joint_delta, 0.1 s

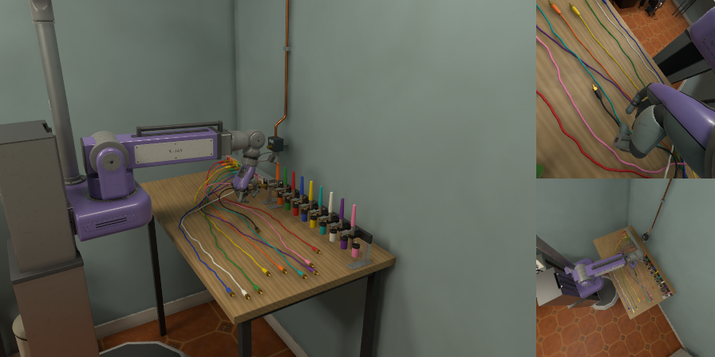R joints 5 88 22 -6 -104 161, 520 -71 88, 34 7 -94, -91 -21 -35, 6, tips 17 30 104, 18 66 105, 6 36 87, -9 31 78, -18 32 70. Torso joints 693. Base. Camera -190 -1332 742, 49 79 -36, 85 -53 0

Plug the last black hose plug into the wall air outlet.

R559469533500439559499t500500500i499500500m500500500r500500500l501500500 B500500500
